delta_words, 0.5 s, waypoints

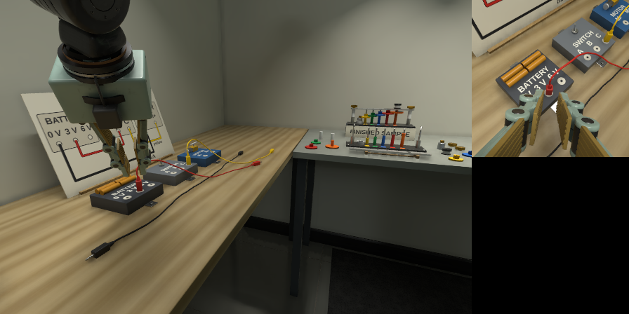R -225 164 503, -15 81 57, 96 -1 26, 22. Camera 283, -1 29 96, 100 2 0

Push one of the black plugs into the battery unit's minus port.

R right 2 up 36 near 44 tipnear 19 cw 13 tipright 1
